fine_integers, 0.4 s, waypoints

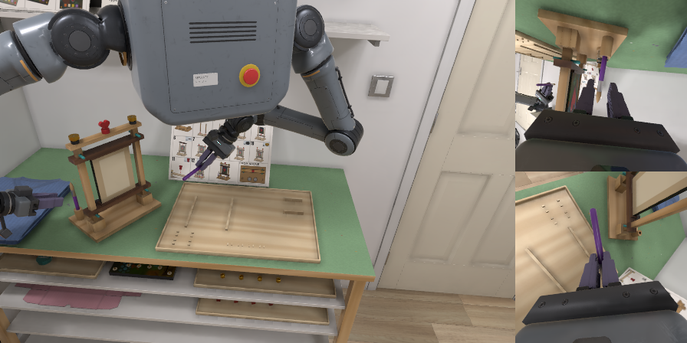R 241 -46 997, 16 60 -78, 68 51 53, 11. L 311 410 929, 41 -81 -41, 89 45 0, 26. Base. Camera -728 248 1593, 75 -40 -52, -44 -90 5
24126,-4640,99655,-11473,-26388,-9893,1106,31084,40970,92926,10849,17581,-6941,2606,0,0,0

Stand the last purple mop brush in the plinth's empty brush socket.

32552,-4126,101911,-5200,-28859,-11717,36,31094,40991,92941,10854,17580,-6943,2606,-3,-13,-1
